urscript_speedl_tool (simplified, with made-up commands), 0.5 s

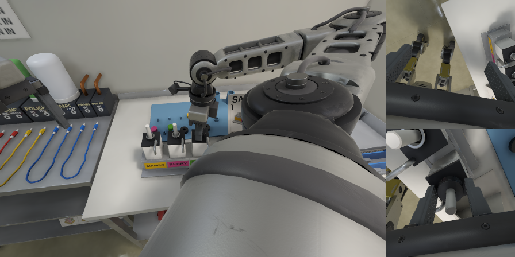R 23 371 351, 0 100 0, 23 0 97, 42. L -272 202 162, 0 100 0, 49 0 87, 110. Base. Head -61 46. Camera 537, 0 72 70, 100 0 0

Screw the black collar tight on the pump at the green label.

right: speedl(in_tool([0.000, 0.001, 0.000, 0.00, 0.00, -0.79]), a=5)
right: rq_move(158)
left: speedl(in_tool([0.000, 0.000, 0.000, 0.00, 0.00, 0.00]), a=5)
left: rq_move(0)
set_base([0.000, 0.000, 0.000])
set_head([0.00, 0.00])
